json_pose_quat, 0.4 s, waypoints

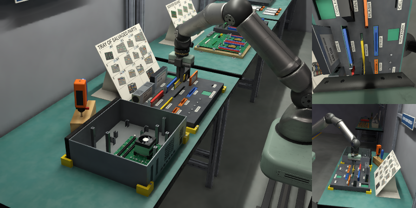R 588 -184 116, 0 0 -100, -100 3 0, 5. Base. Camera 92 1221 800, 35 -80 -49, -91 -42 3
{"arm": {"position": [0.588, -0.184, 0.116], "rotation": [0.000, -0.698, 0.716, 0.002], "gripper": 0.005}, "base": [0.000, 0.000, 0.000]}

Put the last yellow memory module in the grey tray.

{"arm": {"position": [0.589, -0.197, 0.083], "rotation": [0.000, -0.698, 0.716, 0.000], "gripper": 0.000}}
